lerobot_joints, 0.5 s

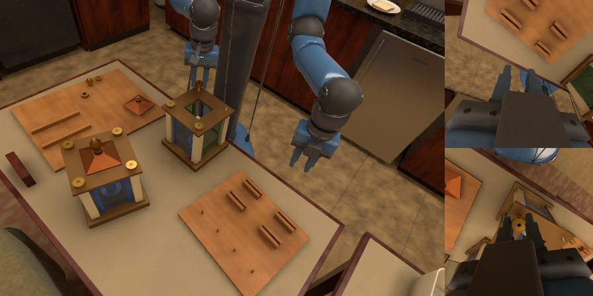R joints -42 -2 109 0 -107 -160, 334 12 213, 0 0 -100, -38 93 0, 25. L joints 21 16 88 0 -104 -21, 502 378 220, 0 0 -100, 1 -100 0, 28. Torso joints 836. Base. Camera 992 280 765, -62 -14 -77, -37 92 13
{"right_j1.pos": -41.9, "right_j2.pos": -1.8, "right_j3.pos": 109.3, "right_j4.pos": 0.1, "right_j5.pos": -107.3, "right_j6.pos": -160.2, "right_grip.pos": 26, "left_j1.pos": 21.2, "left_j2.pos": 15.9, "left_j3.pos": 88.3, "left_j4.pos": 0.1, "left_j5.pos": -104.1, "left_j6.pos": -20.7, "left_grip.pos": 30, "t1.pos": 835.9, "forward.pos": 0.0, "left.pos": 0.0, "turn_left.pos": 0.0}

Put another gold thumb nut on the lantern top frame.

{"right_j1.pos": -41.8, "right_j2.pos": -2.0, "right_j3.pos": 108.9, "right_j4.pos": 0.1, "right_j5.pos": -106.7, "right_j6.pos": -160.2, "right_grip.pos": 0, "left_j1.pos": 21.2, "left_j2.pos": 15.9, "left_j3.pos": 88.3, "left_j4.pos": 0.1, "left_j5.pos": -104.1, "left_j6.pos": -20.7, "left_grip.pos": 30, "t1.pos": 835.9, "forward.pos": 0.0, "left.pos": 0.2, "turn_left.pos": 0.0}
